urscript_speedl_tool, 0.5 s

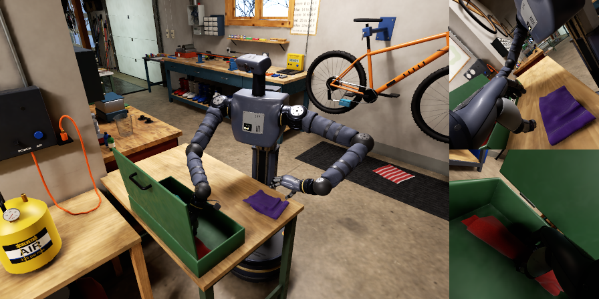R -176 898 872, -5 100 -5, -63 -7 -77, 29, tips 16 25 124, 21 70 125, 4 69 125, -13 66 122, -27 66 109. L 246 764 1032, -38 86 33, 65 51 -57, 64, tips 15 -7 124, 21 -86 125, 4 -86 125, -12 -87 122, -28 -89 109. Base. Camera 926, -1 46 89, 100 2 0

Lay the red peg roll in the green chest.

speedl(in_tool([-0.001, 0.012, 0.001, 0.00, 0.00, 0.00]), a=5) # right
rq_move(217) # right
set_thumb([0.000, 0.000, 0.000]) # right
set_index([0.000, 0.000, 0.000]) # right
set_middle([0.000, 0.000, 0.000]) # right
set_ring([0.000, 0.000, 0.000]) # right
set_little([0.000, 0.000, 0.000]) # right
speedl(in_tool([0.000, 0.000, 0.000, 0.00, 0.00, 0.00]), a=5) # left
rq_move(84) # left
set_thumb([0.000, 0.000, 0.000]) # left
set_index([0.000, 0.000, 0.000]) # left
set_middle([0.000, 0.000, 0.000]) # left
set_ring([0.000, 0.000, 0.000]) # left
set_little([0.000, 0.000, 0.000]) # left
set_base([0.000, 0.000, 0.000])
